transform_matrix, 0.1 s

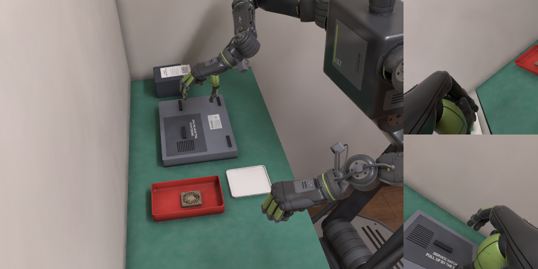R 473 -225 964, 30 -5 -95, 94 -18 30, 71, tips 14 4 125, 24 89 126, 6 89 126, -10 40 66, -21 39 60. L 447 341 977, 40 -12 -91, -88 25 -42, 0, tips 22 -44 81, 17 -48 125, 6 -44 74, -10 -40 66, -22 -39 60. Base. Camera 727 1036 1769, -16 -79 -60, -96 25 -8
right matrix: 0.186 0.937 0.295 0.473 0.983 -0.179 -0.051 -0.225 0.005 0.300 -0.954 0.964; gripper: 0.071; thumb: 0.014 0.004 0.125; index: 0.024 0.089 0.126; middle: 0.006 0.089 0.126; ring: -0.010 0.040 0.066; little: -0.021 0.039 0.060
left matrix: -0.275 -0.875 0.398 0.447 -0.961 0.246 -0.124 0.341 0.011 -0.417 -0.909 0.977; gripper: 0.000; thumb: 0.022 -0.044 0.081; index: 0.017 -0.048 0.125; middle: 0.006 -0.044 0.074; ring: -0.010 -0.040 0.066; little: -0.022 -0.039 0.060
base: 0.000 0.000 0.000

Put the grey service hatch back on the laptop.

right matrix: 0.185 0.920 0.345 0.463 0.983 -0.177 -0.056 -0.224 0.009 0.349 -0.937 0.973; gripper: 0.070; thumb: 0.014 0.003 0.124; index: 0.024 0.090 0.126; middle: 0.006 0.090 0.126
left matrix: -0.275 -0.876 0.397 0.447 -0.961 0.246 -0.124 0.341 0.011 -0.416 -0.909 0.977; thumb: 0.022 -0.045 0.080; little: -0.022 -0.038 0.060
